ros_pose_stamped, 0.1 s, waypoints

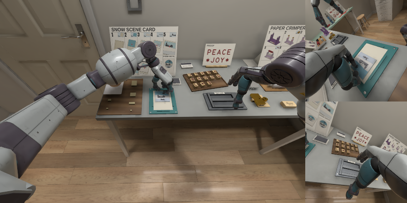R 680 -217 156, 0 0 -100, 100 0 0, 119, tips 21 -14 152, 30 130 154, 6 130 155. L 735 119 14, 0 4 -100, 14 99 4, 7, tips 24 -38 133, 26 -77 135, 9 -54 93. Base. Head 17 51. Camera 212 22 558, 61 18 -77, 29 -96 0
right_pose: {position: {x: 0.6799, y: -0.2165, z: 0.1563}, orientation: {x: 0.707, y: 0.707, z: 0.000, w: 0.000}}
right_gripper: {position: 0.1190}
right_thumb: {thumb_x: 0.0213, thumb_y: -0.0136, thumb_z: 0.1519}
right_index: {index_x: 0.0299, index_y: 0.1296, index_z: 0.1536}
right_middle: {middle_x: 0.0057, middle_y: 0.1302, middle_z: 0.1545}
left_pose: {position: {x: 0.7345, y: 0.1189, z: 0.0142}, orientation: {x: -0.068, y: -0.997, z: -0.020, w: 0.000}}
left_gripper: {position: 0.0071}
left_thumb: {thumb_x: 0.0238, thumb_y: -0.0382, thumb_z: 0.1330}
left_index: {index_x: 0.0263, index_y: -0.0773, index_z: 0.1348}
left_middle: {middle_x: 0.0089, middle_y: -0.0541, middle_z: 0.0928}
base: {forward: 0.0000, left: 0.0000, turn_left: 0.000}
head: {pan: 0.291, tilt: 0.882}

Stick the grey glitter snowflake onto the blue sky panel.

right_pose: {position: {x: 0.6796, y: -0.2167, z: 0.1557}, orientation: {x: 0.707, y: 0.707, z: 0.000, w: 0.000}}
left_pose: {position: {x: 0.7345, y: 0.1189, z: 0.0122}, orientation: {x: -0.068, y: -0.997, z: -0.020, w: 0.000}}
left_gripper: {position: 0.0059}
left_thumb: {thumb_x: 0.0240, thumb_y: -0.0385, thumb_z: 0.1330}
left_index: {index_x: 0.0266, index_y: -0.0765, index_z: 0.1349}
left_middle: {middle_x: 0.0089, middle_y: -0.0542, middle_z: 0.0930}
base: {forward: 0.0001, left: 0.0001, turn_left: 0.000}
head: {pan: 0.287, tilt: 0.883}
